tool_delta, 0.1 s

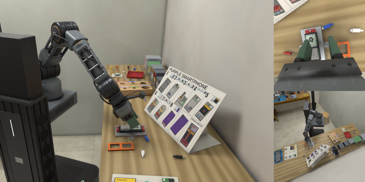R 10 484 799, 57 82 7, 11 1 -99, 46. Base. Camera 1414, 2 39 92, 100 -5 0

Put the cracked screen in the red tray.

R507473520500501500500 B500500500
